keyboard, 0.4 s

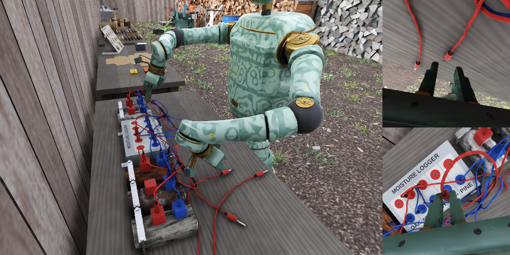R -185 377 883, -35 94 4, 11 -1 99, 12. L 93 498 584, 44 82 37, -65 1 76, 28. Base. Camera 578, 0 51 86, 100 0 0

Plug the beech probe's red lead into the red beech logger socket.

R> a45 f53 s22 i1 q5 j18 x12 L> d5 f17 w5 i4 q1 l5
